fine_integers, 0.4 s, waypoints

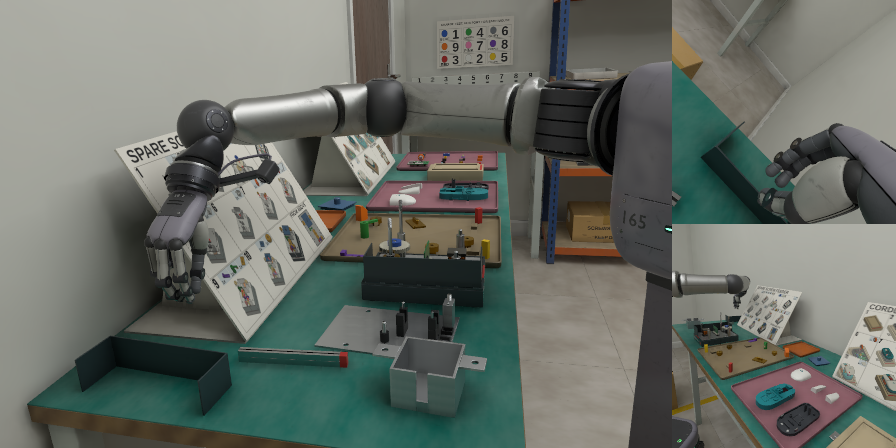R 575 -257 109, 0 0 -100, 70 71 0, 10, tips 12 28 104, 20 50 105, 5 50 105, -8 34 55. Base. Camera 657 368 369, -39 -87 -30, -90 42 -6
57534,-25653,10877,11960,29033,55,973,1244,2792,10429,1956,5013,10538,535,5036,10498,-846,3370,5504,0,0,0

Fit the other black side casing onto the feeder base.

61213,-25604,8583,11960,29032,49,1657,1244,2492,10429,1956,5413,10538,536,5436,10498,-848,3380,5459,-3,1,-2
